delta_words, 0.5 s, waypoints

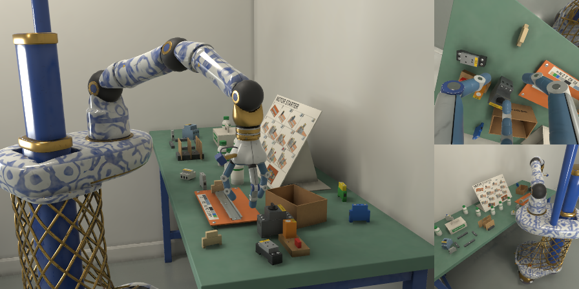R 68 398 1084, 0 100 1, -19 -1 98, 62, tips 0 -39 147, 34 20 147, -34 20 147. Base. Camera 516, -1 24 97, 100 2 0

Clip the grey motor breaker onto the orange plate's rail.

R right 0 open 1t500500500i500500499m500500499 B493466500
